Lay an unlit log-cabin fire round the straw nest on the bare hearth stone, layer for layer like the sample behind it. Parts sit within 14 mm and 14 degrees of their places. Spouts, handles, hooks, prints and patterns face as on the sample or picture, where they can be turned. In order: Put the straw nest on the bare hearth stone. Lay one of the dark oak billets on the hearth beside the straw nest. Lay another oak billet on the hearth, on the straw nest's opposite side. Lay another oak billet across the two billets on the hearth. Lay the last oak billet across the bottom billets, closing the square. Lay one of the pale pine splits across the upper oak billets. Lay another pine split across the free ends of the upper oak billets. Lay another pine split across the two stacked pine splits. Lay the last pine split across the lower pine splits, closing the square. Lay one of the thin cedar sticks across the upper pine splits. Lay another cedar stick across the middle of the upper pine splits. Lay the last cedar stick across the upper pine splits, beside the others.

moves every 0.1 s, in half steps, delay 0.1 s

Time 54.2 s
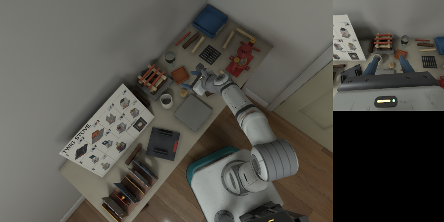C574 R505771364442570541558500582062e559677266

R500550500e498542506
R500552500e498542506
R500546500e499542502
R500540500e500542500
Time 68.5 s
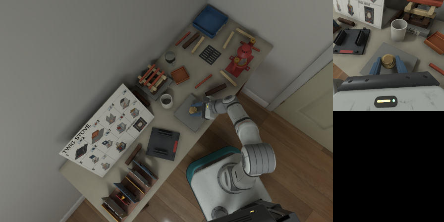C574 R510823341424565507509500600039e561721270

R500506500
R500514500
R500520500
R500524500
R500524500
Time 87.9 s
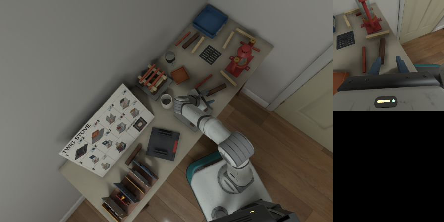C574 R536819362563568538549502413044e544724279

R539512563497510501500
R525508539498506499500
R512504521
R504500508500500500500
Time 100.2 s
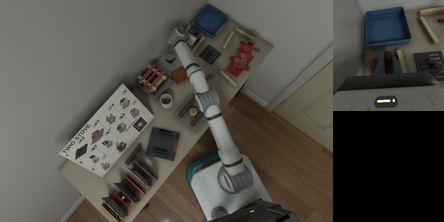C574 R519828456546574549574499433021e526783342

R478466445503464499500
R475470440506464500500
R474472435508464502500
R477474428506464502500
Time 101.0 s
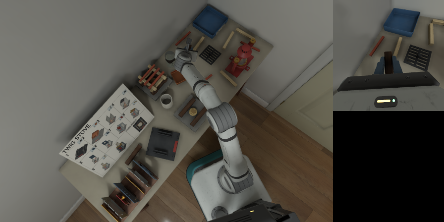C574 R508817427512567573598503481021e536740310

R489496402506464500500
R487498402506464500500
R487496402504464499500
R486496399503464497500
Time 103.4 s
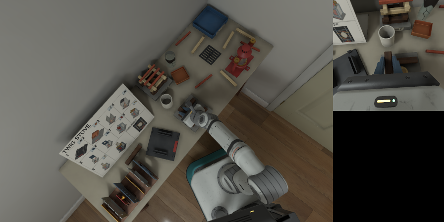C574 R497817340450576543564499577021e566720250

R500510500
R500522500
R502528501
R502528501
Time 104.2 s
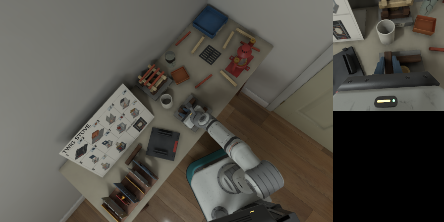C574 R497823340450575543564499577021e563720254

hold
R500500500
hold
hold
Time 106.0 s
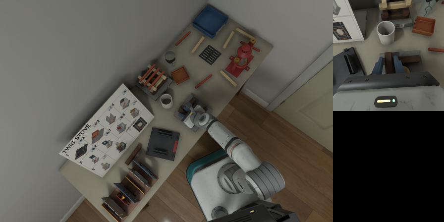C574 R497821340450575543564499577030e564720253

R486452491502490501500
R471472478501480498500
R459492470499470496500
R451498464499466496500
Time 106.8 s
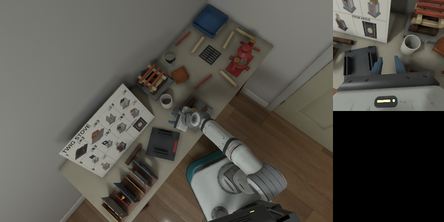C574 R482813329441577522531497595033e565720252

R450500459499462497500
R450500459498462499500
R450500459498464499500
R449500461498464499500
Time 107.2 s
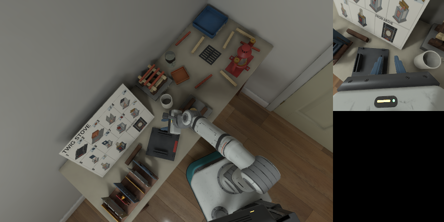C574 R471813320438578505504497600033e561720257

R449498461499462502500
R449500461499462502500
R450506459497462501500
R452510460495464503500
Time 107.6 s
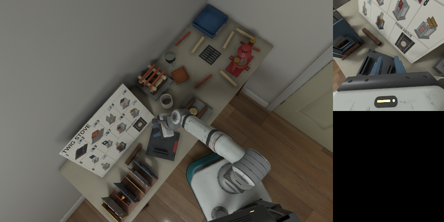C574 R460814312439578487476498597033e554720263

R452514460495464503500
R452516460497462503500
R452518460497462503500
R452516460494464505500
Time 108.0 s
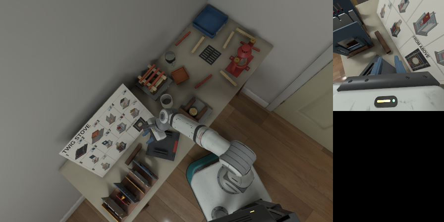C574 R450817303445577468450500587033e544722271

R452516460494464506500
R454516460494464506500
R458516461494466506500
R462514467496470507500
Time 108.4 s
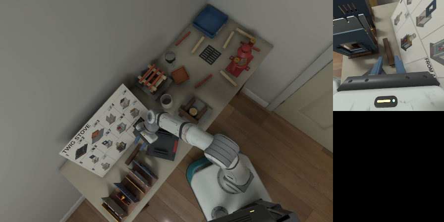C574 R440821294453574451429501570033e532726277

R472510476496478507500
R483504486496486505500
R494500494
R499500497
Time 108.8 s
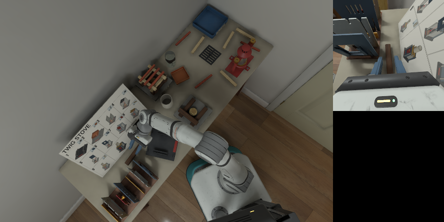C574 R434822290458570443419500559033e524730281

hold
R500500500500498500500
hold
hold
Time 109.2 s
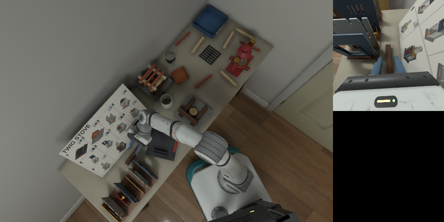C574 R434822290458570442419500558033e524731281

hold
R495506494
R490516486
R481528473
R477538466500500500496
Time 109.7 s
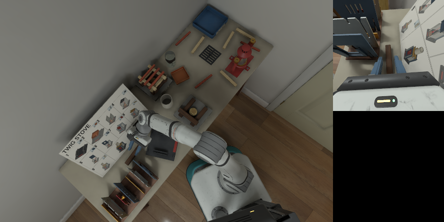C574 R433824288458570442419500558033e522731281

R476540463
R479536468
R483528476
R488518484
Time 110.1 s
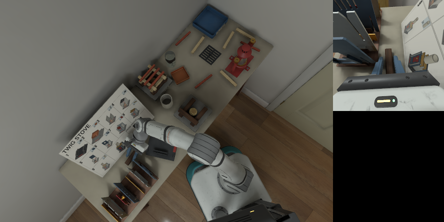C574 R428832281458570442419500558029e517734280

R493510489
hold
hold
R500500500500500500486
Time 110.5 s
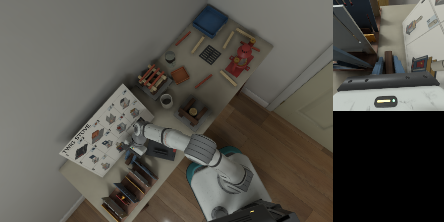C574 R426835279458570442419500558029e514735280

hold
hold
hold
hold
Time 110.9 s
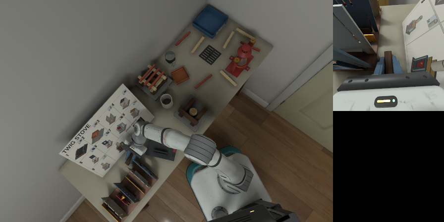C574 R426835279458570442419500558021e514735280

R500498500500500500492
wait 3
R500488500
R501476503502502501500
R507468517501508503500
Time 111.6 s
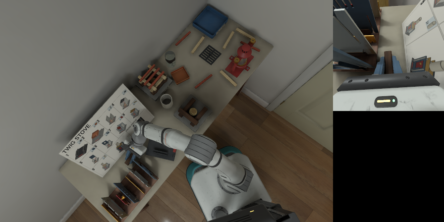C574 R426833279458570442419500558021e515735280

R512466535503516503500
R517460558503526503500
R524456570503534503500
R532456577503538503500
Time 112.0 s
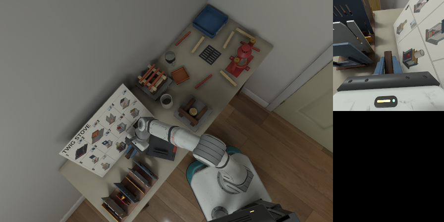C574 R429825288449570451428497570021e522731279

R534458578503538503500
R536460578503538503500
R542464578501538503500
R549468576501540503500
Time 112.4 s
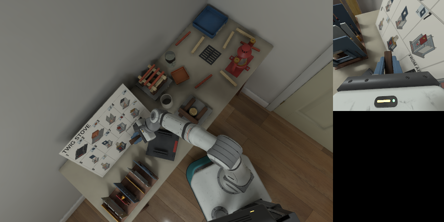C574 R437817305435569469451493587021e535725276

R557472572499540502500
R569478566497538501500
R579486561498538499500
R585494556498538499500
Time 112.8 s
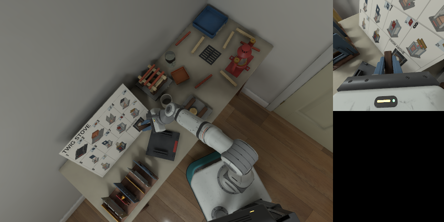C574 R450811320428568488478494597021e546722272

R586498552498538499500
R586500552498538499500
R586500554498538499500
R586502554498540499500
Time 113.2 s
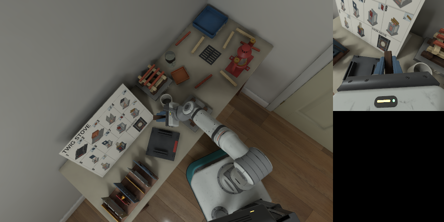C574 R469811331427568507506496600021e556720264

R586504554498540499500
R586508552499538497500
R589512551499538497500
R589516551496538499500
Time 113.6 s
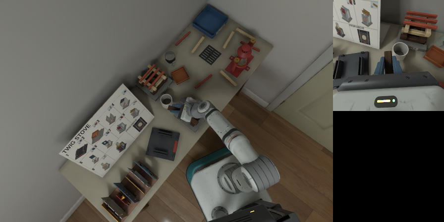C574 R487812342432568527534497594021e561720258

R587518549496538499500
R579520544499534497500
R564518535499530497500
R545512525499520497500
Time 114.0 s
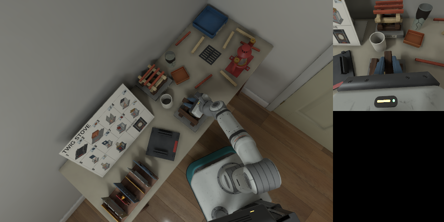C574 R505815352441569543557499582021e562720256

R526508517498512499500
R512504508
R505502504500502500500
hold
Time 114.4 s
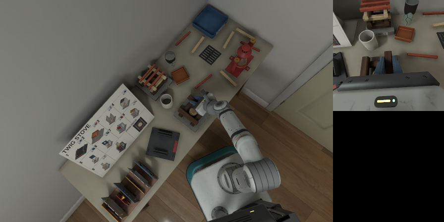C574 R510817355445569546564499577021e562720257

hold
hold
R500508500
R503518499501500498500
R504526499
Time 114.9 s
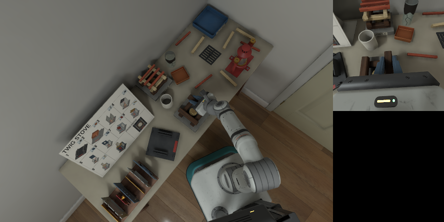C574 R510817355445569547564499577021e562720257

R504526499501498498500
R504518501
R502510501
hold
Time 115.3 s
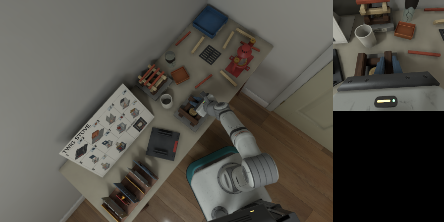C574 R511822355445570546563498577021e561720261

hold
hold
R500498500500500500510
R500500500500500500509
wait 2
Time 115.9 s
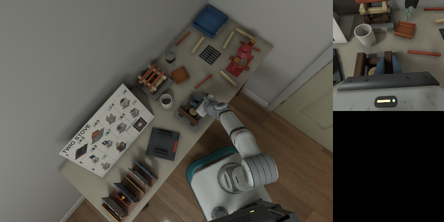C574 R511823355445570546563498577021e561720261

hold
hold
hold
hold
R500492500
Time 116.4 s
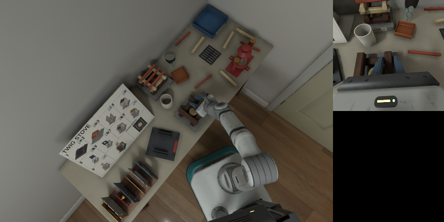C574 R511823355445570546563498577030e561720261

R500480500
R506468502
R514462509504502501500
R534458519508502502513
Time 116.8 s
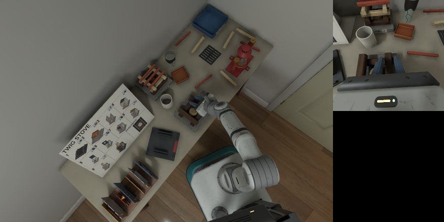C574 R512819355446570546563498577030e561720258

R559454531510504501500
R579454542512504502500
R588456547510504501500
R592462548511504499500
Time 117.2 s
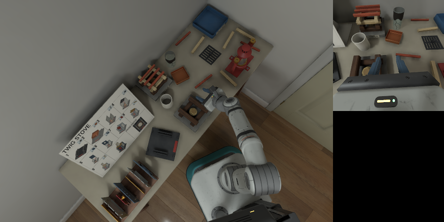C574 R523810361446566552565494575043e562720254

R594468548509502499500
R593476550508502500500
R594486553506502500500
R595498551505500497500
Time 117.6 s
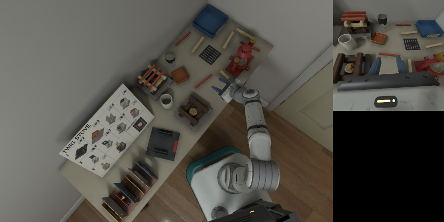C574 R543803371447562557567489574043e562720259

R595512553505500497500
R594524555504502499500
R592530554503504499500
R589530555501506498500
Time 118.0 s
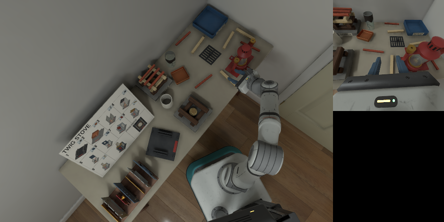C574 R564805383447561559567486573043e568721273

R589526557501506498500
R588524561503506499500
R584524566503506499500
R578524573501506498500
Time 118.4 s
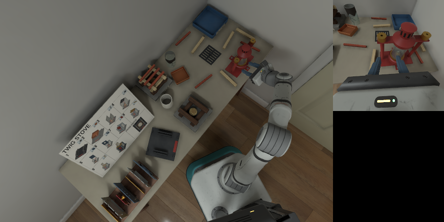C574 R583811395450561562569485571043e578726288

R572526577500508500500
R561526584502508501500
R550528593502510501500
R536528599502510501500
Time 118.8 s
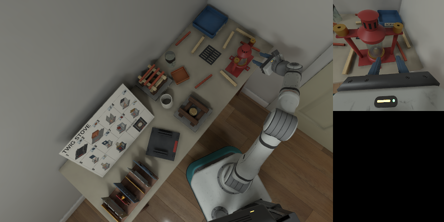C574 R599816411453561564572485568043e587735303

R522526603502512501500
R509524597501512503500
R502520587501510503500
R499514565502508501500
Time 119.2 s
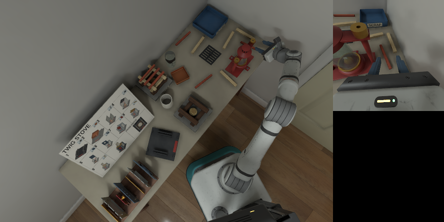C574 R605822433457560568577485562043e592747318

R496506541
R495500522502502501500
R497500510
R499500504
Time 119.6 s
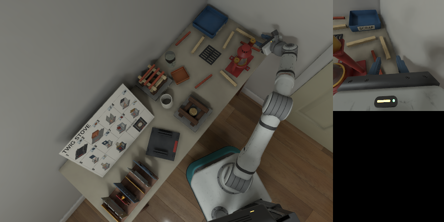C574 R605824443459559570579485559043e593753324

hold
hold
R493510508
R486520517500502500497
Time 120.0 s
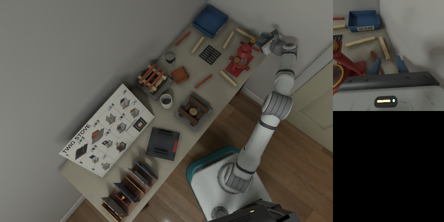C574 R605824443459559570580485559043e593753325

R480532525
R476534528502500501500
R481532528
R485526522
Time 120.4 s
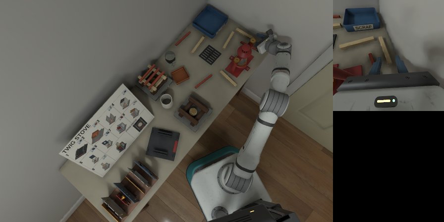C574 R600831449459558570580485558040e592758329

R491514514
R496506505
hold
R500500500
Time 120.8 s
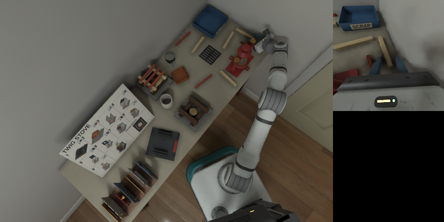C574 R599834451459558570580485558040e591761332

hold
R500500500500500500469
hold
hold
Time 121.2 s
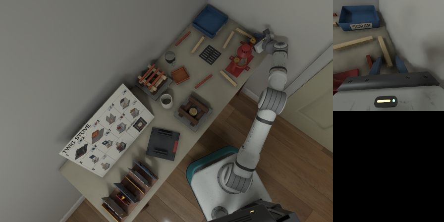C574 R598834452459558570580485558040e591761332

hold
hold
hold
hold
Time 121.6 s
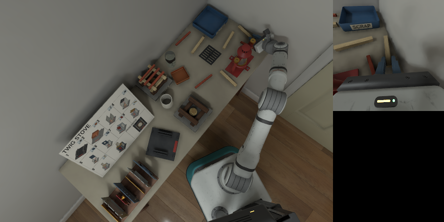C574 R599834451459558571580485558015e591761332

hold
R500502500500500500493
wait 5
R501492498498500499500
R503482497
R507478490
R512480481502500501500
